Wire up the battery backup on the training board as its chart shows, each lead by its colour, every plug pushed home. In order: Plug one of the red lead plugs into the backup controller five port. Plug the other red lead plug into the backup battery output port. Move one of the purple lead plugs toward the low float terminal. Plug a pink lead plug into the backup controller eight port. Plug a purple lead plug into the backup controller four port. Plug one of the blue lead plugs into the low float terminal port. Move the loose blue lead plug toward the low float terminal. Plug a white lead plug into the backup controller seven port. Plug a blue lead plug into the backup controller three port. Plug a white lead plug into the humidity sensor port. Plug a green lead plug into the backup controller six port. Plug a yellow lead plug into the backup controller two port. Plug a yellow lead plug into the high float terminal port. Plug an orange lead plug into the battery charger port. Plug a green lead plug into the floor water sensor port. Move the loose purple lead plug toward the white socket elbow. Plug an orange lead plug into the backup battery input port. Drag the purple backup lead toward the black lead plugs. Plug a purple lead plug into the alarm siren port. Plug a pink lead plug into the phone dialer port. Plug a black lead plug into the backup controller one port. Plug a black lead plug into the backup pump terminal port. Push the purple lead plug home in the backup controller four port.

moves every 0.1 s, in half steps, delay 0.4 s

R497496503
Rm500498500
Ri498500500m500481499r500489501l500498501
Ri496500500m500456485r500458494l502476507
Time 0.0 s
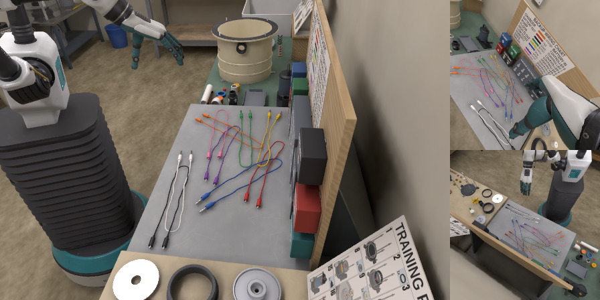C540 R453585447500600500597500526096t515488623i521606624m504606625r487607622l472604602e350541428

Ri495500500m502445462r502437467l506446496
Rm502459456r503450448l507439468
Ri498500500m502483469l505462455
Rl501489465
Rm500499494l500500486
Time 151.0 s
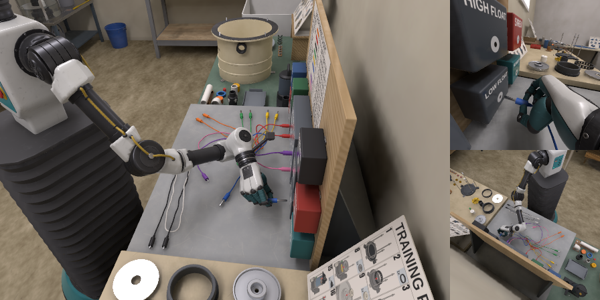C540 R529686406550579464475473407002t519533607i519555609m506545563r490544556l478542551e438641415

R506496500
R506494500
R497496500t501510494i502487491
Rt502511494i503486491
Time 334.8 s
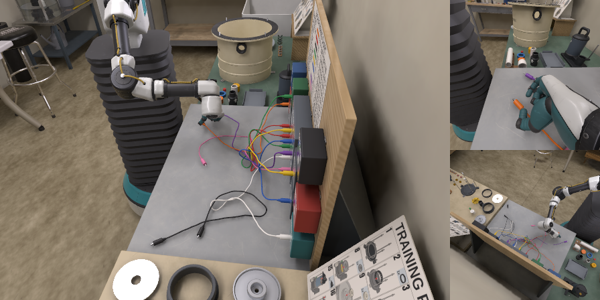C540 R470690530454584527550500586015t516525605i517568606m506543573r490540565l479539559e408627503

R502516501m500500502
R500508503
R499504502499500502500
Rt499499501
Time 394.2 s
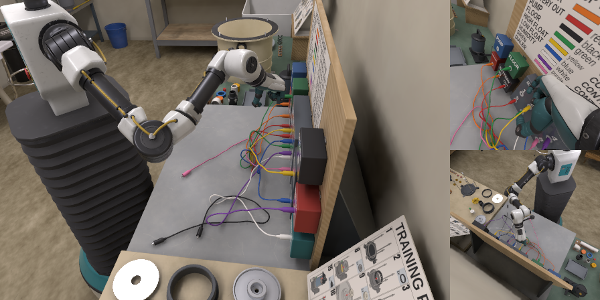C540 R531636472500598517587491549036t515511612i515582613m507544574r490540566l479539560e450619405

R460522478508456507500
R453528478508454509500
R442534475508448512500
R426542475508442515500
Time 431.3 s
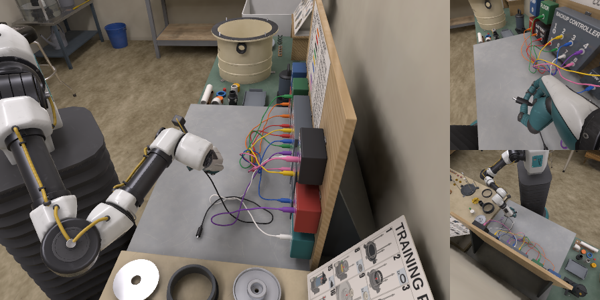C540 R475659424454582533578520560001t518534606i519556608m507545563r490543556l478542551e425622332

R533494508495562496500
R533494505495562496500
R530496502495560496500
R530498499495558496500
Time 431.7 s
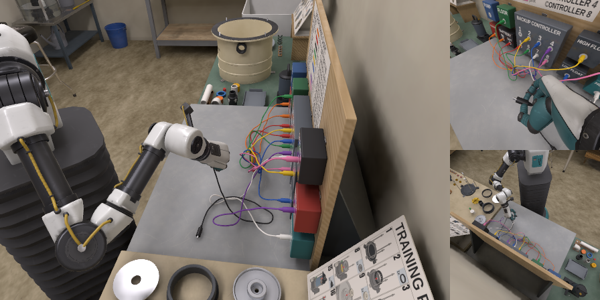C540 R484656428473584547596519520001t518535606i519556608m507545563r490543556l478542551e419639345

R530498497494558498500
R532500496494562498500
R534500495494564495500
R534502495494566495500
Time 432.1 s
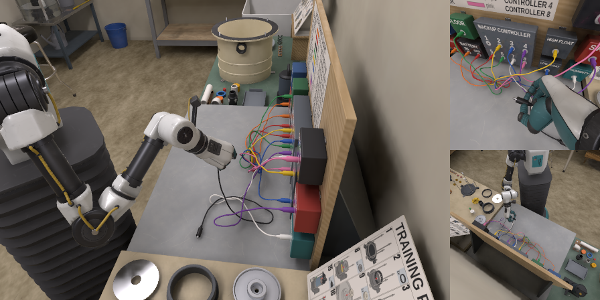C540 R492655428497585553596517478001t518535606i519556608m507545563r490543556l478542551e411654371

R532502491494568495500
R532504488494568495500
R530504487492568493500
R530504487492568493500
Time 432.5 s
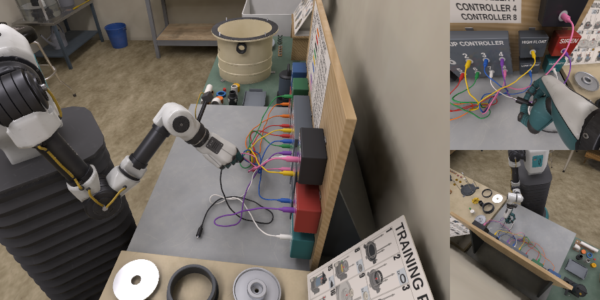C540 R500655427522586546578513439001t518535606i519556608m507545563r490543556l478542551e408657395

R530504487492568493500
R530506484492568493500t501515492i504483489r500500499
R526504483492556493500t501510495i503487492m500500499r500501499l500501499
R520502483494540495500i502488494
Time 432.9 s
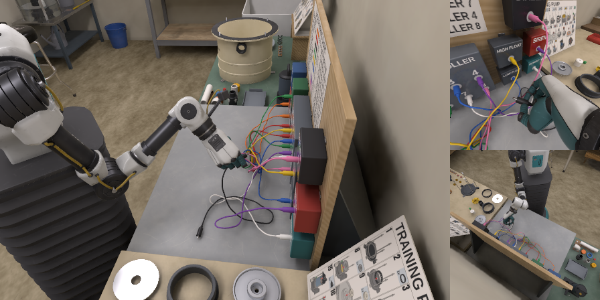C540 R508656423543586527541508409001t518535606i519556608m507545563r490543556l478542551e410655410

R509500489497524497500t500509495
R503498497l500500501
Ri496489494m500500501r500499500
hold
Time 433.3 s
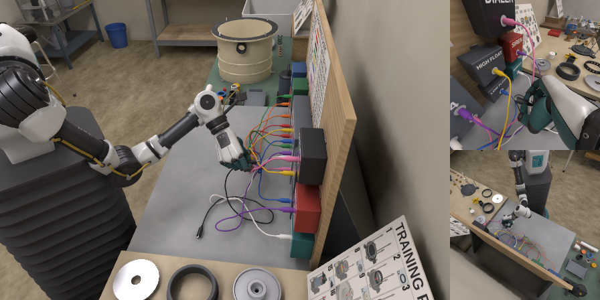C540 R514658419554584502500502400002t518534606i519556608m507545562r490544555l478542550e419650417

hold
hold
R497496500
B501501500
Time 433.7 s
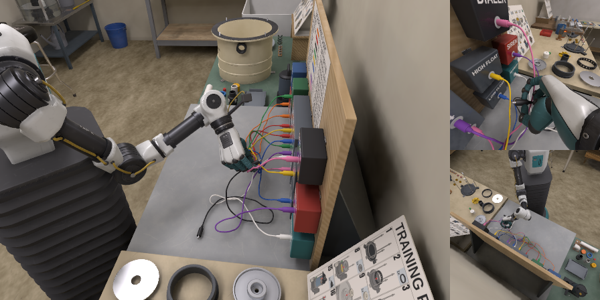C540 R515658418554584497493501400001t516534606i522556609m507545562r490543555l478542551e423648417

B503505498
B506512494
B511519490
R496496507498500499500 B515527486
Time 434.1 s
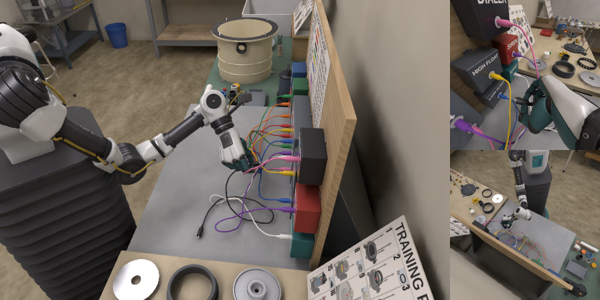C540 R516658418554584498493502400002t517534606i519556609m507545563r490543555l477542551e423648417

B519534483
B523541479
B527546476
B530552473
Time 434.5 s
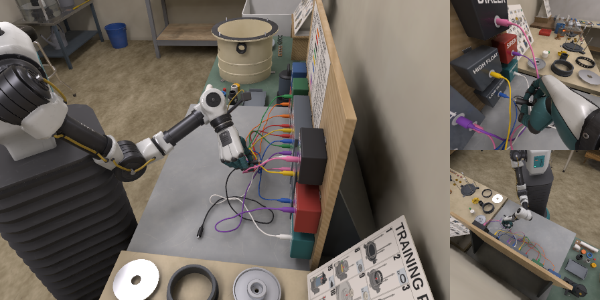C540 R515658421554584497491502400002t517534606i519556609m507545563r490543555l477542551e422648422

B533557471
B535559469
B536562468
B537564467
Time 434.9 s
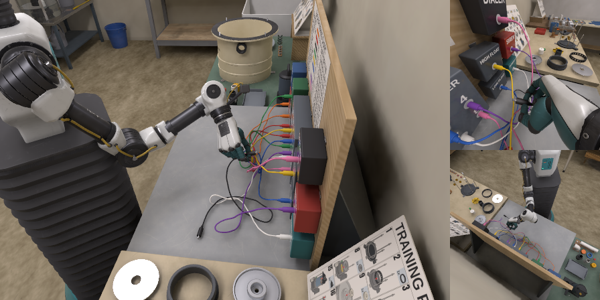C540 R514658431554584493485501401002t517534606i519556609m507545563r490543555l477542551e421648436

B538565466
B539565466
B539565466
B537563467
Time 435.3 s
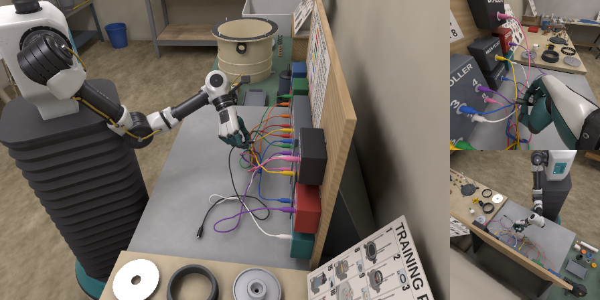C540 R513658447553584488477501403002t517534606i519556609m507545563r490543555l477542551e422648459

B535559469
B532556471
B530551473
B527547476
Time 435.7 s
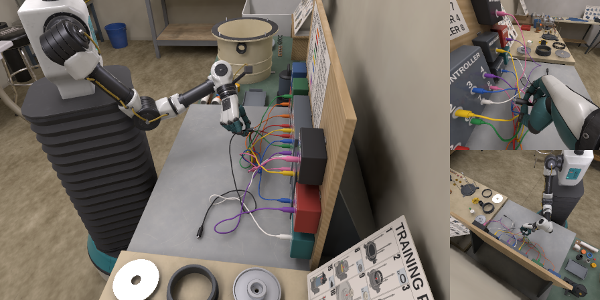C540 R515658463552584483467501406002t517534606i519556609m507545563r490543555l477542551e424648484

B523540479
B519535482
B515527486
B511520490
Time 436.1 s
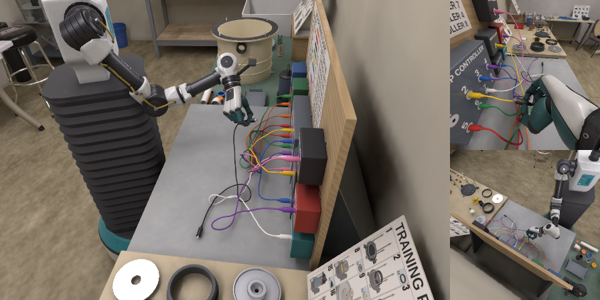C540 R517658476550584479460501409002t517534606i519557609m507545563r490543555l477542551e429648505

B507512494
hold
hold
hold
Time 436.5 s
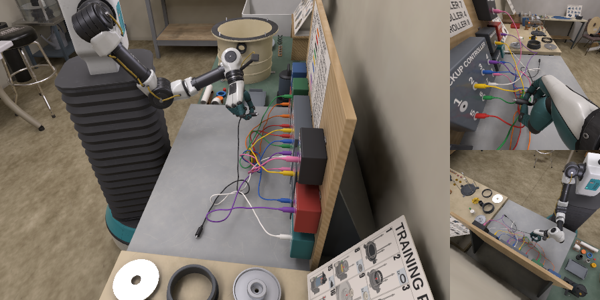C540 R519658485549584476455501411002t517534606i519557609m507545563r490543555l477542551e432648518

hold
hold
hold
hold
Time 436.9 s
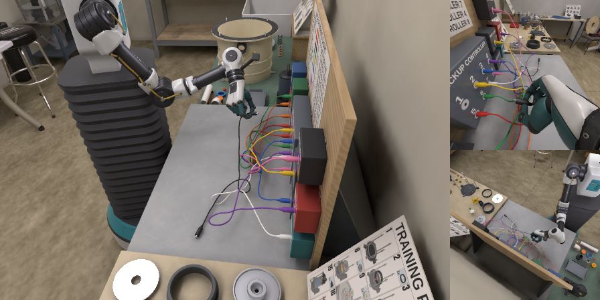C540 R519658485549584476455501411002t517534606i519557609m507545563r490543555l477542551e433648521

hold
hold
hold
hold
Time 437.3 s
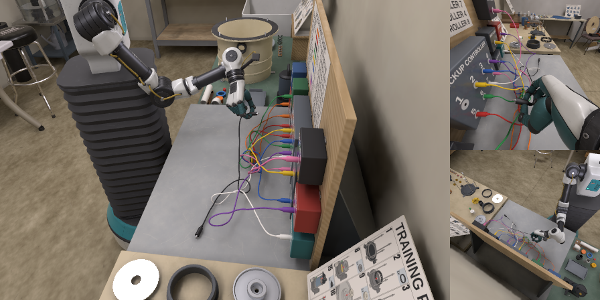C540 R519658485549584476455501411002t517534606i519557609m507545563r490543555l477542551e433648521

hold
hold
R515494498500486500500
R536492492499472502500
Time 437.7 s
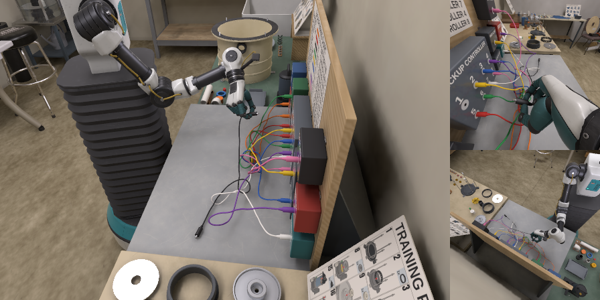C540 R519658485549584476455501411002t517534606i519557609m507545563r490543555l477542551e433648521

R563492483499462502500
R581496481499458502500t502511494i502487492
R582510482500468500500t503513493i503485490
R573522487498482499500t503515492i503483489
R555524492t503517491i503481488
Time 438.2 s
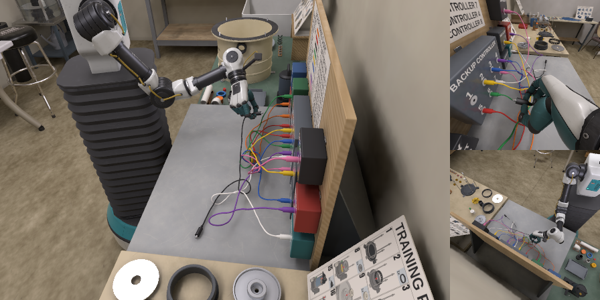C540 R524658484551584482466501406002t517534606i519557609m507545563r490543555l477542551e434648520

R538518496t503519489i505480486
R517506499t503521488i505479485
Rt502517490i504482488
R497496500t502512494i503486492m500500499r500501499l501500499
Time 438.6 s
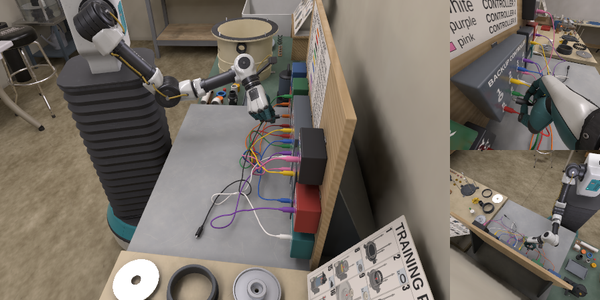C540 R541661481553584492485500401001t517534606i518556609m507545563r490543555l477542551e441644514

Rt502510495i503488493
R499498502l501500500
Rr500500501
hold
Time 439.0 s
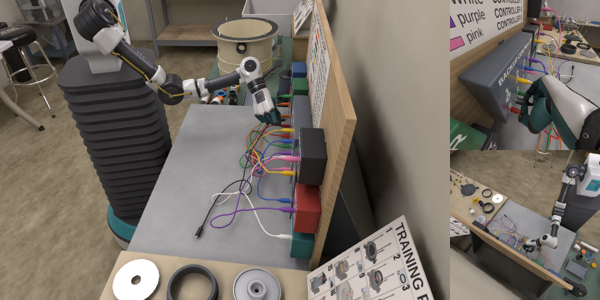C540 R544663481553584492485500401001t517534606i518556609m507545563r490543555l478542551e444642514

hold
hold
R500494503502506507500
R503494503502510515500
R504492501503512518500t501511494i503487492m500500501
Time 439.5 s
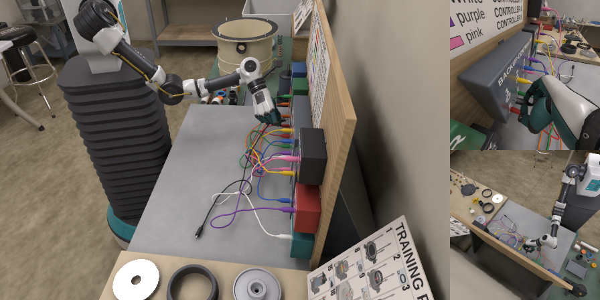C540 R544663481553584492485500401002t517534606i518556609m507545562r490544556l478542550e444642514

R503496500503512518500t501510495i502488493
R502494501502508513500
hold
hold
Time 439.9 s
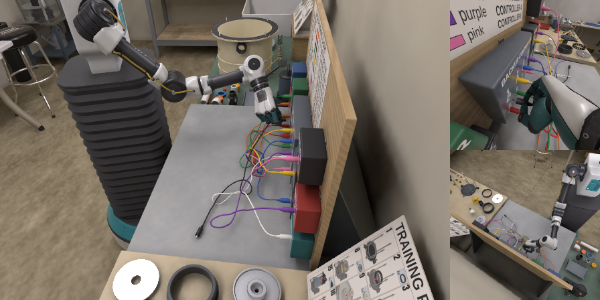C540 R545663481547588490480500402002t517534606i518556609m507545562r490544556l478542550e447639514

hold
Rt505510495
hold
hold
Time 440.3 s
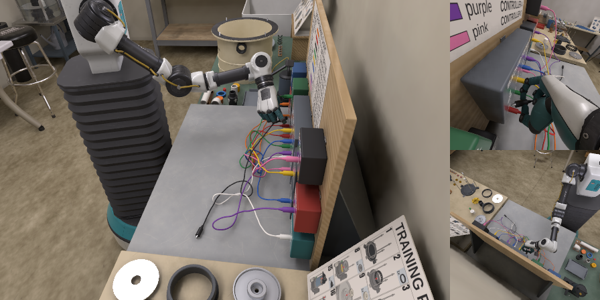C540 R545663480540591489476499403000t515534607i527554609m507545563r490544556l478542550e453634515

Rt505511494i494489493
hold
hold
hold
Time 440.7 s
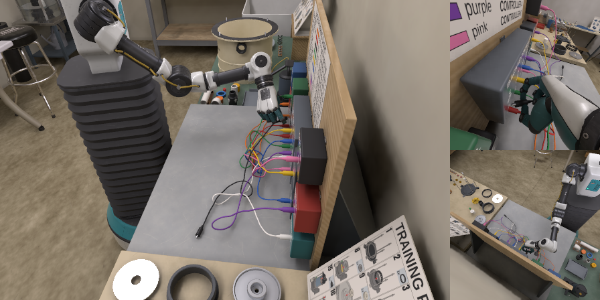C540 R545663481540591489476499403000t515534607i527554609m507545563r490544556l478542550e452634515

Rt504511494i499488493
hold
hold
hold
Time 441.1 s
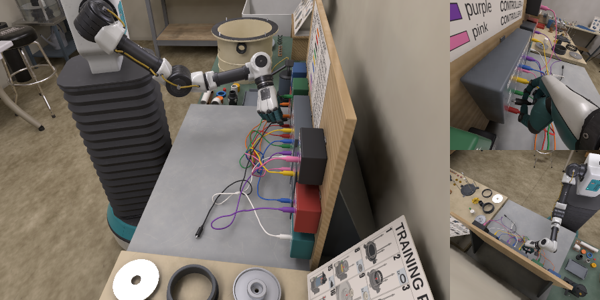C540 R545663481540591489476499403002t517534607i521556609m507545563r490544556l478542550e452634515

R497498500
R498500496
R497504492
R498502493
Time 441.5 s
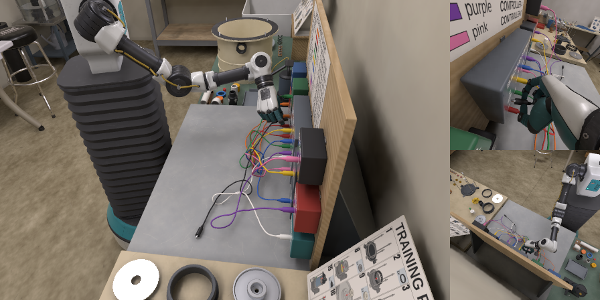C540 R545663481540591489476499403002t518534607i524556610m507545563r490544556l478542550e452634515

R501500496
R504496501
R504494501
R504494501
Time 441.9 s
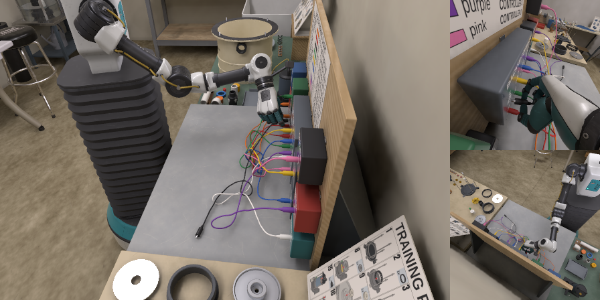C540 R545664479540591489476499403002t518534607i524556610m507545563r490544556l478542550e452634514

R504496501t504511494i497488492
R504496501
Rt504514492i498486490
R502494501t505516491i499484489
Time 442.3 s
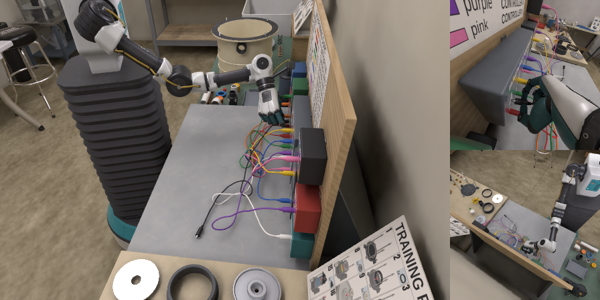C540 R546664479540591489476499403002t518534607i524556610m507545563r490544556l478542550e453633514

Rt505517490i501483488
Rt506519488i503482488
Rt506521487i504481487
R499494502500504500500t506522486i505480486
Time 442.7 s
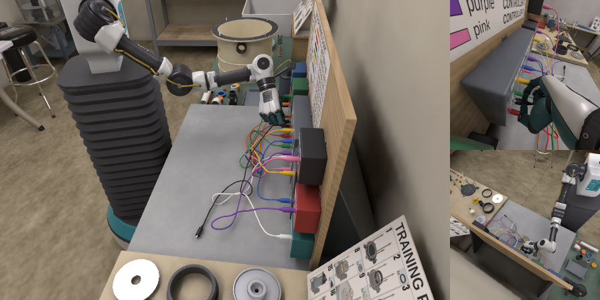C540 R547664479540591490476499403002t517534607i521556609m507545563r490544556l478542550e454632514

R501488508500512500500
R505486512500516500500
R509486508
R511490502
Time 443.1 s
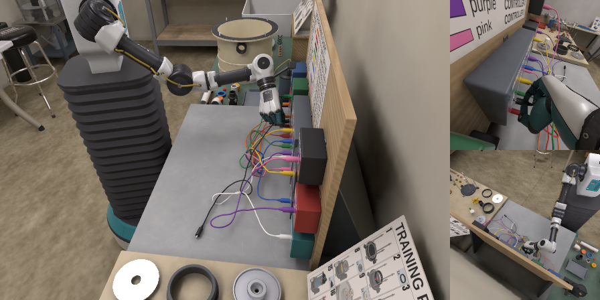C540 R547664479540591489476499403001t517534606i518556609m507545563r490544556l478542550e454632514

R517490499
R520490496
R525490496500500497500
R525492496t503520488i505479485
